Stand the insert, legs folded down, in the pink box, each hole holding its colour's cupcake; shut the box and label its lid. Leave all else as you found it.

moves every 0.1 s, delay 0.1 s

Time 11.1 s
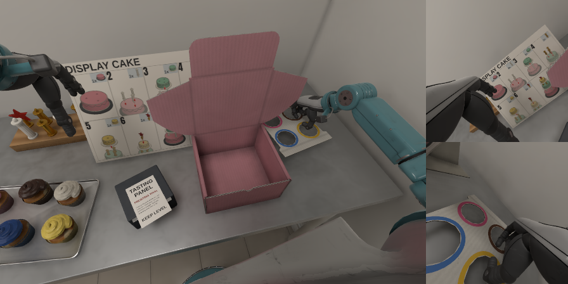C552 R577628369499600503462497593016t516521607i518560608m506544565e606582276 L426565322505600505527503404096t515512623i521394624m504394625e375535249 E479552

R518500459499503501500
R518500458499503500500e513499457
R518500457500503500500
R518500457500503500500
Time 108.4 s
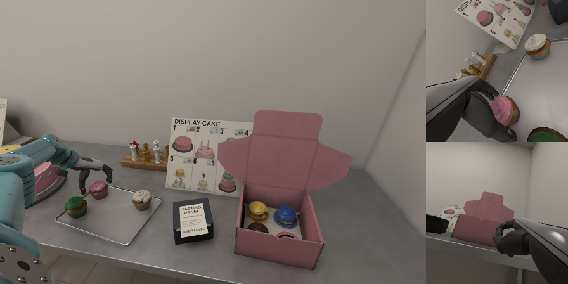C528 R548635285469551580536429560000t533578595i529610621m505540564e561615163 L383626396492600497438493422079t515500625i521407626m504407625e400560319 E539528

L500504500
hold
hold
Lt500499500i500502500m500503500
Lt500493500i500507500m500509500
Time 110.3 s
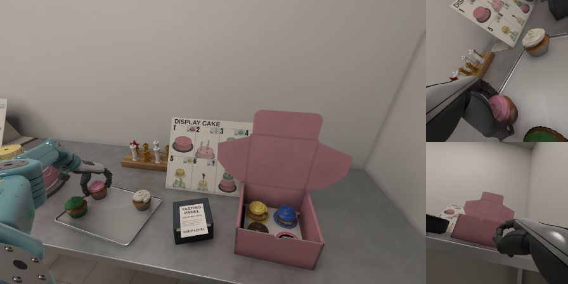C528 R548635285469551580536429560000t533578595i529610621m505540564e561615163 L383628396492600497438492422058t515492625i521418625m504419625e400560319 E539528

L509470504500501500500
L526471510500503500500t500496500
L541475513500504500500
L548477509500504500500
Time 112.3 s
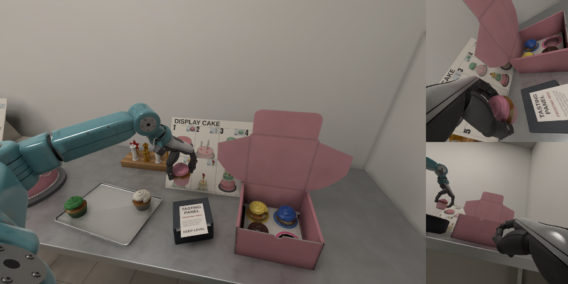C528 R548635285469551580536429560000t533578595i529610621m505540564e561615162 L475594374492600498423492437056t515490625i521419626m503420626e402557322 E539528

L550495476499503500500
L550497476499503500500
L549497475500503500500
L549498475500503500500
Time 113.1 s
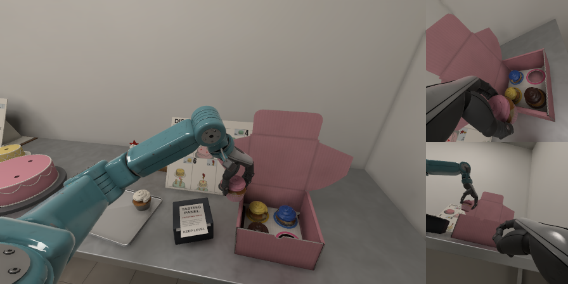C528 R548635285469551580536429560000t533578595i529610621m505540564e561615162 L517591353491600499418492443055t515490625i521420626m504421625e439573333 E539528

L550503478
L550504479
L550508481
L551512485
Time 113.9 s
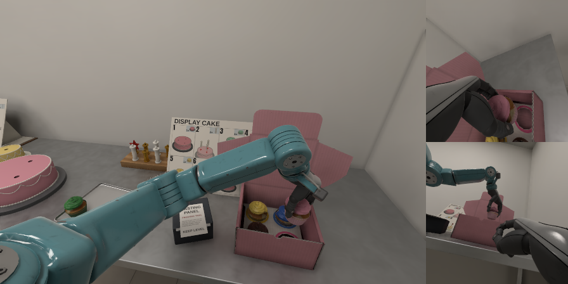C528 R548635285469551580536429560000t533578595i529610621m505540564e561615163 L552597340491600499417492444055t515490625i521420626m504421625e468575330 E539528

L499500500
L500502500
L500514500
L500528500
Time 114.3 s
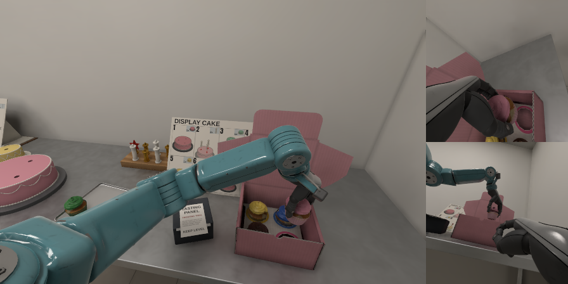C528 R548635285469551580536429560000t533578595i529610621m505540564e561615163 L552597341492600499417493444055t515490625i521420626m504421625e467576330 E539528

L500535500
L500536501
L500536500
L500534500
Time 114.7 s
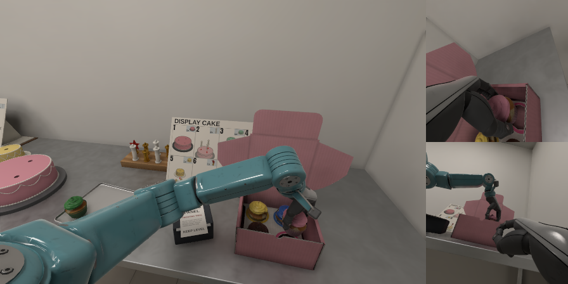C528 R548635285469551580536429560000t533578595i529610621m505540564e561615163 L552612341492600498417492444054t515490625i521420626m504421625e465582327 E539528

L500530500
L499526500
L499520500
L498515500
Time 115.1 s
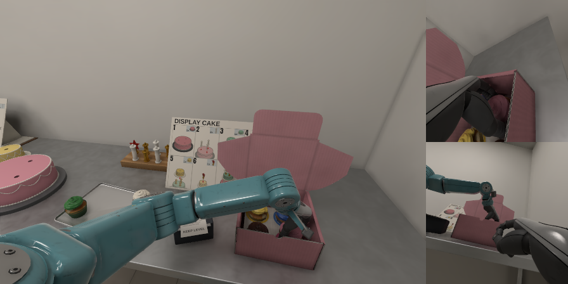C528 R548635285469551580536429560000t533578595i529610621m505540564e561615163 L551624341492600498417492444054t515490625i521420626m504421625e463587325 E539528

L499509500
L500505500
L500502500t500499500i500501500m500501500
Lt500501500i500499500m500499500
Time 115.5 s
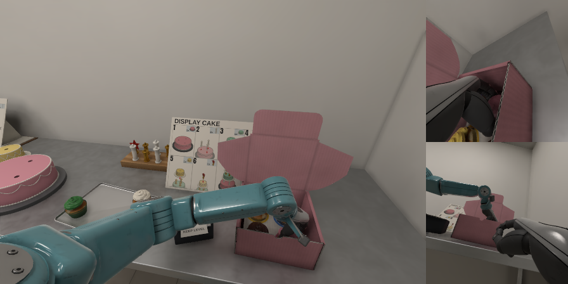C528 R548635285469551580536429560000t533578595i529610621m505540564e561615163 L551628341492600499417492444054t515490625i521420626m504421625e463588324 E539528

Lt500502500i500498500m500498500
Lt500502500i500497500m500497500
Lt500503500i500497500m500497500
Lt500506500i500493500m500493500
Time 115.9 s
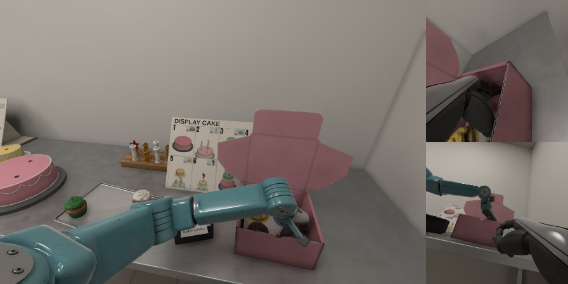C528 R548635285469551580536429560000t533578595i529610621m505540564e561615163 L551628341492600499417492444059t515492625i521417626m504418625e463588324 E539528

Lt500505500i500493500m500493500
Lt500503500m500494500
hold
hold
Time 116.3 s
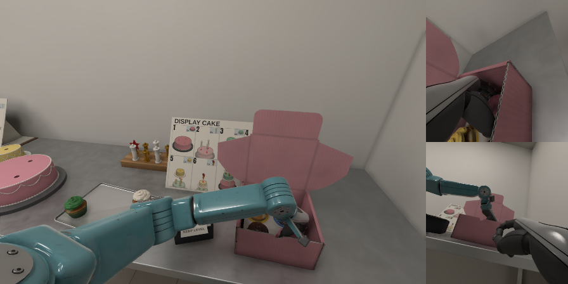C528 R548635285469551580536429560000t533578595i529610621m505540564e561615163 L551628341492600499417492444072t515497625i521410626m504410625e463588324 E539528

hold
Rt500499502
Rt499485515i498499501m500498511
Rt493453530i495498502m500511540
Rt489426528i493497503m499542557
Rt486429513m499565546
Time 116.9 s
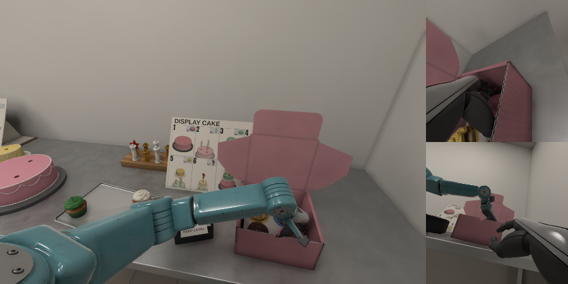C528 R548635285469551580536429560026t528537624i524608623m505549604e561615163 L551628341492600499417492444072t515497625i521410626m504410625e463588324 E539528

Rt488452499i497497501m499556521
Rt492477495m499529503
Rm500511499
hold
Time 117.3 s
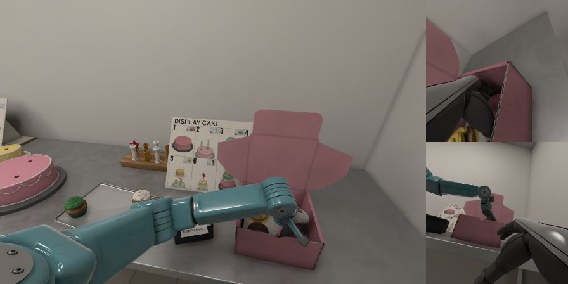C528 R548635285469551580536429560096t515490624i521605624m504604625e561615163 L551628341492600499417492444072t515497625i521410626m504410625e463588324 E539528

hold
hold
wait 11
L500475500
L500449500e506478512
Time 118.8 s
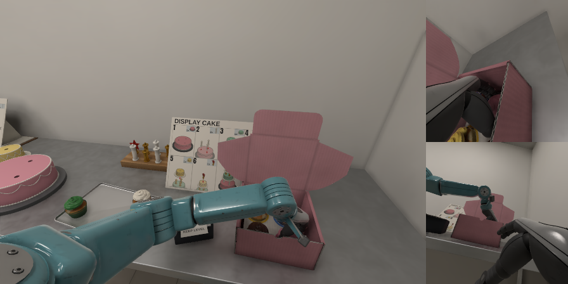C528 R548635285469551580536429560096t515488623i521605624m504606625e561615162 L551625340492600498417492444072t515497625i521410626m504410625e463587325 E539528

R500499499499501499500 L500438500
R503497497498504498500 L500445500499499499500
R515486492495510495500 L500462500496496496500
R530475487491516492500 L500479501494494493500
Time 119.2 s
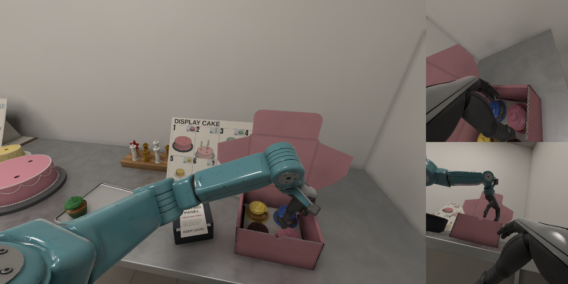C528 R551632284476555580538429560096t515488623i521605624m504606625e553616160 L551602341495600496419493442072t515497625i521410626m504410625e465578329 E539528

R543470485490517491500 L499489500494494493500
R550469488491516492500 L499493500495494494500
R552469493492514493500e481506520 L499495499496495494500
R551469496492513493500e504508523 L498495499496495494500
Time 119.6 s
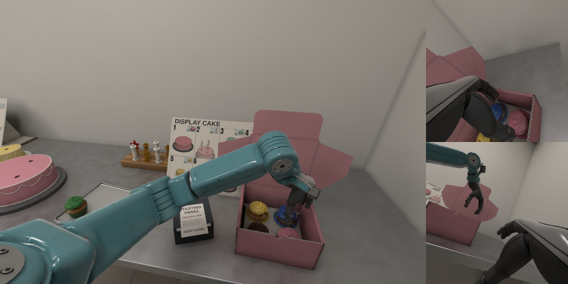C528 R572620279501567574543433560096t515488623i521605624m504606625e535618163 L551599340505599489423497436072t515497625i521410626m504410625e463580329 E539528

R551469499491513493500e526508523 L497495499496495494500
R551470502490514493500e539505525 L496495498496495493500
R547472505489517491500e538504532 L496496498495494491500
R538476505488519490500e532502536 L495497498495494491500
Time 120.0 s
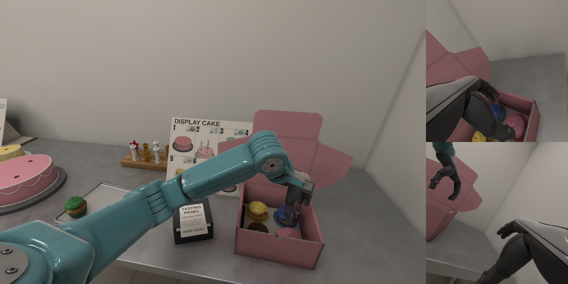C528 R593608279523575562549436560096t515488623i521605624m504606625e549620174 L550596339517597483428500430072t515497625i521410626m504410625e459582328 E539528

R522486504491513493500e519501525 L496499499497496494500
R508494501e507500511
Re500500502
hold
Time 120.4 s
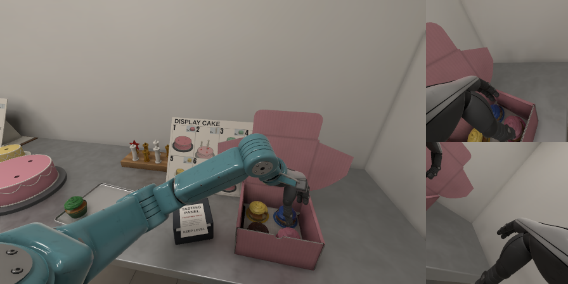C528 R600604279534578552552438559096t515488623i521605624m504606625e554620180 L549596339523596481431502428072t515497625i521410626m504410625e456584328 E539528

hold
hold
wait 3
R500498500 L500498500
R500491500e491493504 L500490500e503496495
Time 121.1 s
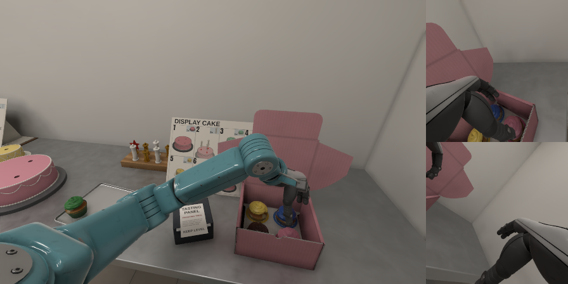C528 R600604279534578552552438559096t515488623i521605624m504606625e554620180 L549596339522596481431502428072t515497625i521410626m504410625e456584328 E539528

R500482500e485485506 L500481500e505490491
R499477500e485479506 L499477499e505486489
R500478500500501499500e488479505 L499479500e505485489
R501483501e489481504 L501483501e505487490
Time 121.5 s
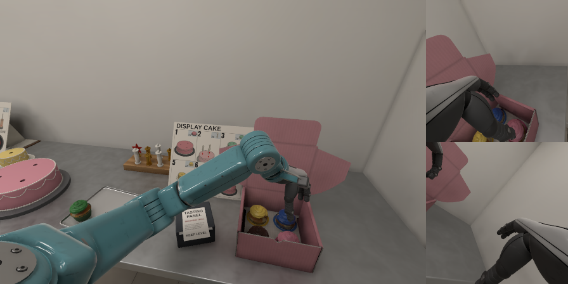C528 R601603281534578552552438559096t515488623i521605624m504606625e551621185 L551595341523596481431502428072t515497625i521410626m504410625e460587326 E539528

R501491500500500500500e490488503 L501491501e505495491
L500498500e504502494
hold
hold
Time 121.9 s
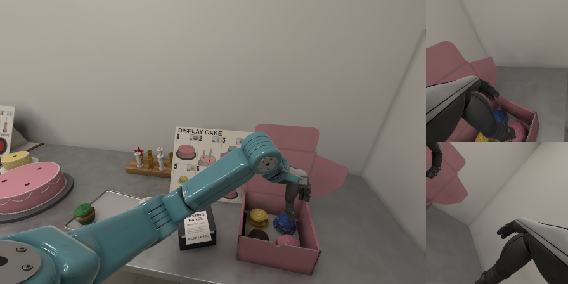C528 R602604282534578552552438559096t515488623i521605624m504606625e548621186 L552596342522596481431502428072t515497625i521410626m504410625e462589324 E539528

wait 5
L500500500
hold
B500499502
B501497512
B503493526
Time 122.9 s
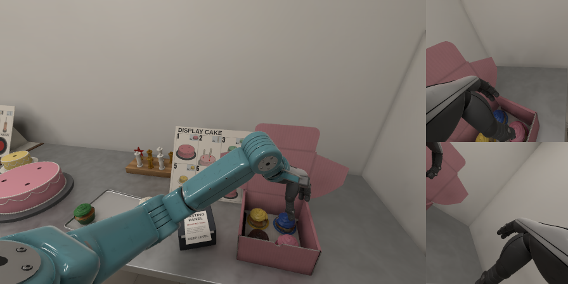C528 R602604282534578552552438559096t515488623i521605624m504606625e549621187 L552596342523596481431502428072t515497625i521410626m504410625e462589324 E539528

B506490541
B507487554
B508485563
B509484567
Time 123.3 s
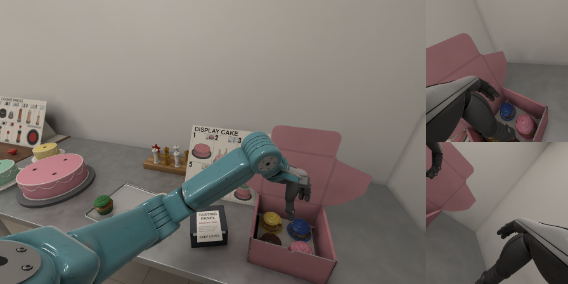C528 R602604282534578552552438559096t515488623i521605624m504606625e550621188 L552596342523596481431502428072t515497625i521410626m504410625e460589323 E539528

B509484568
B509484566
B508485561
B507488551
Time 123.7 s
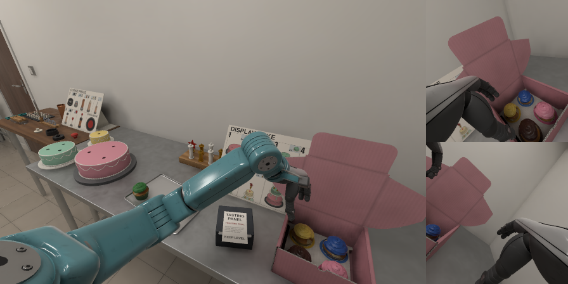C528 R602604282535578552552438559096t515488623i521605624m504606625e550621188 L552596342523596481431502428072t515497625i521410626m504410625e461589323 E539528

B505491538
B503495523
hold
hold
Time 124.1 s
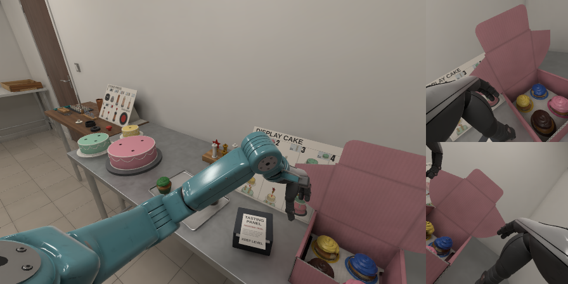C528 R602604282534578552552438559096t515488623i521605624m504606625e548621186 L552596342523596481431502428072t515497625i521410626m504410625e462589324 E539528

hold
hold
hold
hold
hold
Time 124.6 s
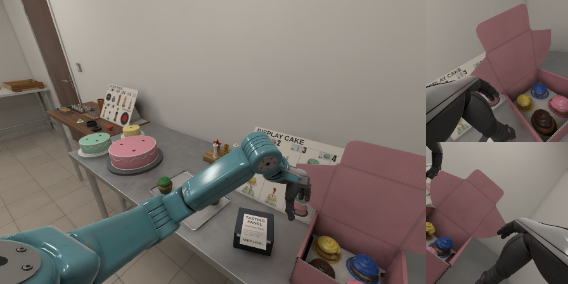C528 R602604282534578552552438559096t515488623i521605624m504606625e549621186 L552596342522596481431502428072t515497625i521410626m504410625e462589324 E539528

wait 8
E497500
E480502
E450507
E416512
E389517
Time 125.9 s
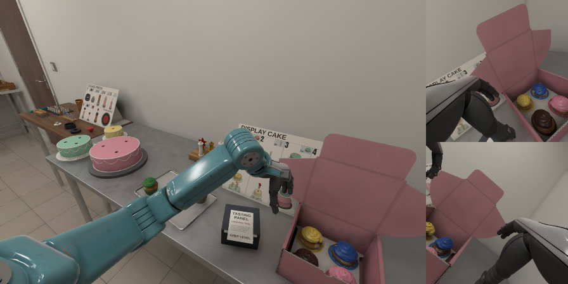C529 R590603300525578558540438567096t515488623i521605624m504606625e554621197 L530595350525596486445502417072t515497625i521410626m504410625e446589317 E529529

E375519
E377519
E395516
E427511
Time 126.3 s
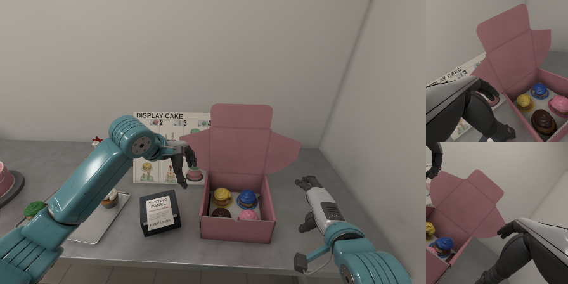C534 R540601338493578562501438578096t515488623i521605624m504606625e561619231 L463593351529596500494502400072t515497625i521410626m504410625e406587280 E499534

hold
hold
hold
hold
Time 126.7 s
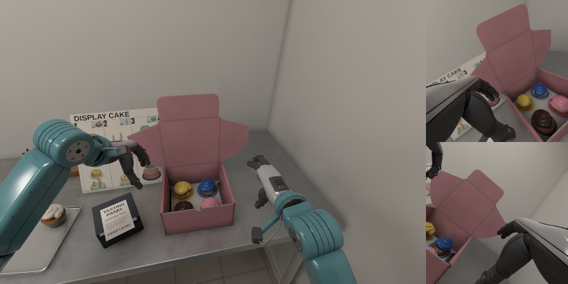C535 R524601343484578561491438578096t515488623i521605624m504606625e559618240 L446593346529596504508502400072t515497625i521410626m504410625e399586268 E491535

hold
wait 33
R495478511t500509501i500491501m500495500e511495532 L493489505500500498500t500498500i500503500m500505500
R491457522t500515501i500485501m500489500e522486564 L486478511500500496500t500492500i500509500m500510500
R490448528t500515501i500485501m500488500e514479574 L482474515500499493500t500490500i500511500m500512500
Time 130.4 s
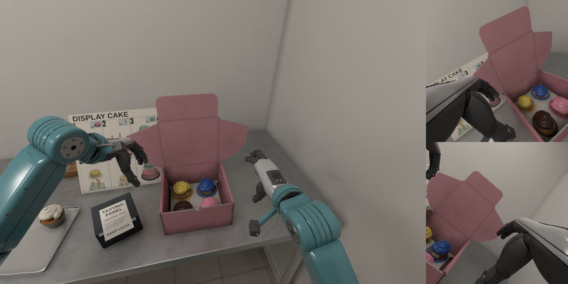C535 R522592348484578561491438578087t515496624i521596625m504601625e564616253 L443588348531595504508502400065t515494625i521414626m504415625e399584269 E491535

R488449528t500513500i500487500m500488500e503474569 L481477515500499490500t500491500i500511500m500512500
R485448528t500513500i500487500m500488500e494469564 L480479515501499489500t500491500i500512500m500512500
R484449528t500514500i500487500m500488500e488465558 L480481517501498490500t500491500i500505500m500505500
R482450529498500501500t500513500i500488500m500488500e489458555 L480484519501498490500t500490500i500506500m500504500
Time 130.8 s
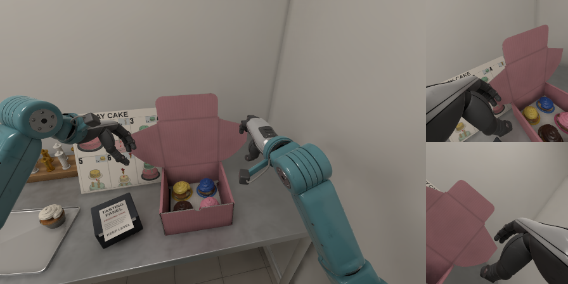C535 R517571360484578560491438578054t515513624i521579625m504585625e562603280 L436579355545589505510501400040t515483625i521427626m504429625e397579272 E491535

R480451531496499502500t500510500i500490500m500488500e492450553 L479487519501499490500t500499499i500504499m500502500
R479452533489496505500t500507500i500495500m500488500e489442550 L478489520501499490500t500499499i500506499m500503500
R477454533482493508500t500502500i500497500m500495500e488433546 L478492521501498489500t500499500i500501500m499500500
R473458533479491510500t500502500m500495500e490426539 L478496523501498489500t500494500i500501500m500500499
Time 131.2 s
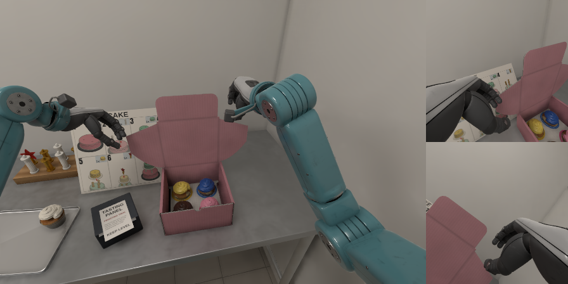C535 R507551373477586546490451586033t515523624i521570625m504572625e558579302 L427574364558581507512500401032t515479624i521432625m504431625e398574275 E491535

R471465531477492510500t501506498i500495499m500498499e490426529 L479500522502498489500
R471477527477493511500t500501500i500499500m500498500e486433519 L484504520502498489500t500499500i500499500m501500500
R471489523477495512500t500507499i500496500m500498500e478446509 L488507517502498489500m500500501
R472505517477496512500t501514497i500491498m500495499 L494510513501498492500
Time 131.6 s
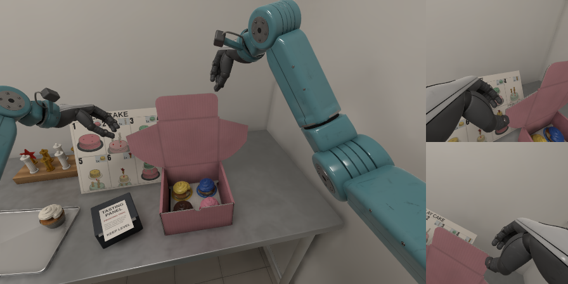C535 R495541383460591513487481597027t515526624i521568625m504570625e551551310 L420575372570570510514500401030t515475624i521431625m504430625e399570278 E491535

R474517511478497511500t500498500i500502500m499500500 L500510509500498495500
R483516505486498507500m500501501 L502507505
R493507502t499491502
R499501500500500501500 L500500500501500500500
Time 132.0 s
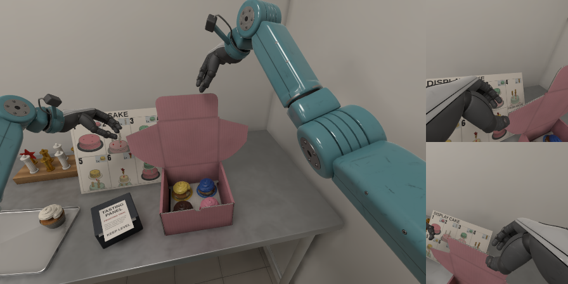C535 R487546385451587492484500599028t515526624i521569625m504569626e544542310 L421578375573567511516499401030t515476624i521431625m504431625e401570278 E491535

hold
hold
R495510499
R489519497
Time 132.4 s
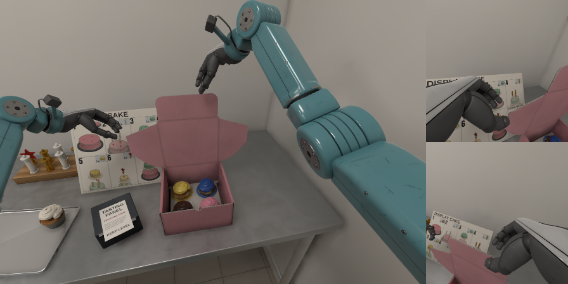C535 R487547385451587492485500599030t515525624i521569625m504569626e544544310 L421578375573567512515500401030t515476624i521431625m504431625e401571279 E491535

R486524497500499500500
R487522497
R492514498
hold
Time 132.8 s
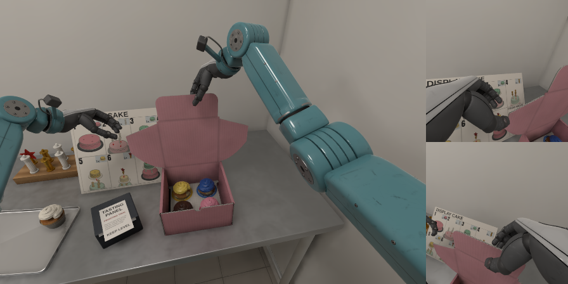C535 R482556384451587492484500599030t515525624i521569625m504569626e542551309 L421578375573567512515500401030t515476624i521431625m504431625e401571278 E491535

hold
Rt500503500i500498500m500496499
R500500500t500506500i500496500m500494499
hold
Rt500505500i500496500m500496500
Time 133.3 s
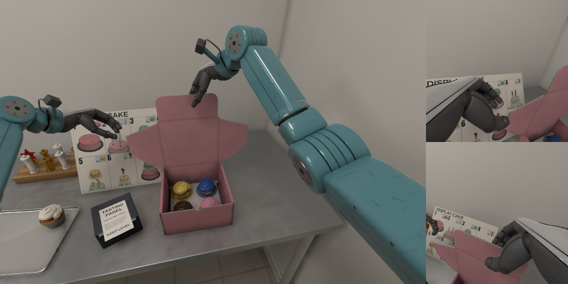C535 R482556384451587492484500599022t515528624i521567625m504565625e542551309 L421578375573567512515500401030t515476624i521431625m504431625e401571278 E491535

Rt500504500i500496500m500496500
Rt500504500i500496500m500496500
Rt500504500i500496500m500496500
Rt500504500i500496500m500496500
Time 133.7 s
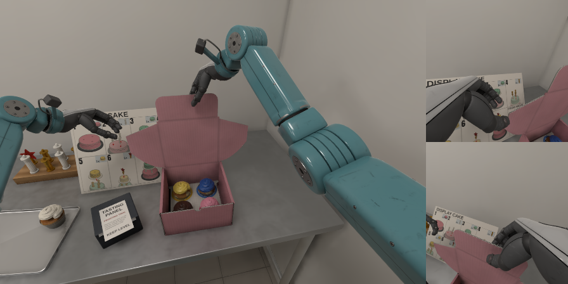C535 R482556384451587492484500599013t515533624i521562625m504560625e542551309 L421578375573567512515500401030t515476624i521431625m504431625e401571279 E491535

Rt500504500i500496500m500496500
Rt500504500i500496500m500496500
Rt500504500i500496500m500496500
Rt500504500i500496500m500495500
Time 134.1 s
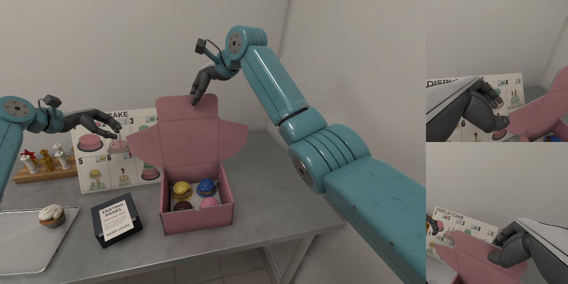C535 R482556384451587492484500599003t515538624i521557625m505555625e542551309 L421578375573567512515500401030t515476624i521431625m504431625e401571279 E491535

Ri500495500m499500500
Rt499500500i500495500m500501500
Rt500505498i500498499m500498499
Rt501513495i499494497m500495498
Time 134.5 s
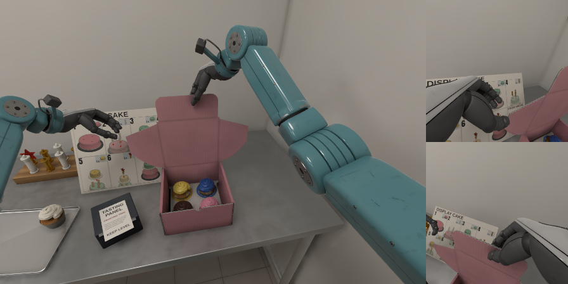C535 R482556384451587492484500599001t515538625i521553626m504555626e542551309 L421578375573567512515500401030t515476624i521431625m504431625e401571279 E491535

Rt502521492i499491495m500493497
Rt502521492i499489495m500493497
hold
Rt502519492m501492496
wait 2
R501501496507500501500
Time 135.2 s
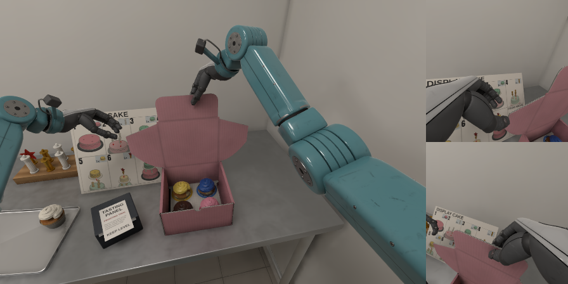C535 R482556384451587492484500599000t515541624i521554625m504554625e542551309 L421578375573567512515500401030t515476624i521431625m504431625e401571278 E491535

R502501492514500503500
R503502489517500503500e523537495
R502503489517500503500e523533493
R502503489517500503500
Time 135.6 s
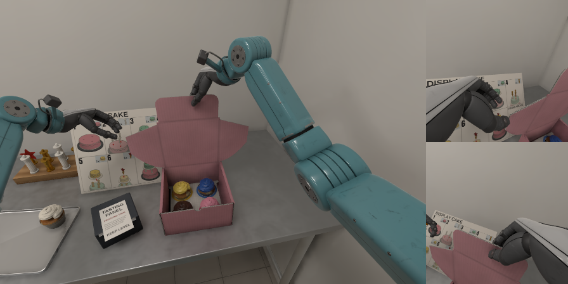C535 R482556381448585509484480597000t516542624i521554625m504554625e550565307 L421578375573567512515500401030t515476624i521431625m504431625e401571279 E491535

R502504489516500503500
R501505490516500503500t501517493i499487494
R501506491517500503500
R501508491517499503500
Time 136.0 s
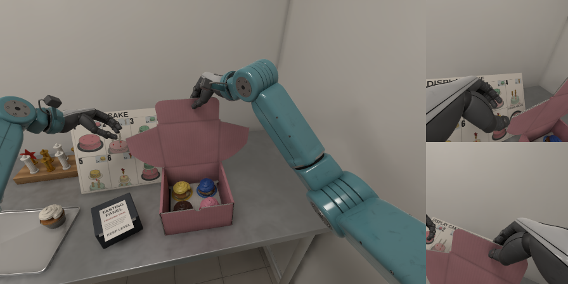C535 R483557378445578530486456589000t516542624i521555625m504554625e556577302 L420578375573567512515500401030t515476624i521431625m504431625e401571279 E491535

R501509492517499503500
R501510492517500502500
R501511492517500502500i498484494
R501515492516500502500
